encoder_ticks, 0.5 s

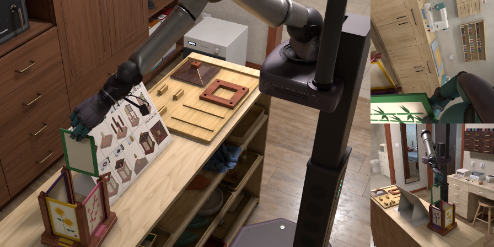R joints -43 62 19 65 -24 -2 -43, 509 626 1203, 59 21 -78, -16 98 15, 0, tips 15 38 124, 23 52 125, 7 53 125, -10 43 56, -22 42 51. Torso joints 978. Base. Camera -349 1528 2148, 39 -70 -60, -87 -49 0
1561,2755,2262,2790,1780,2024,1563,0,15,38,124,23,52,125,7,53,125,-10,43,56,-22,42,51,978,0,0,2048

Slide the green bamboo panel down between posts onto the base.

1559,2768,2257,2788,1780,2013,1563,0,18,54,118,21,42,121,6,47,122,-11,43,55,-22,42,51,978,0,0,2048
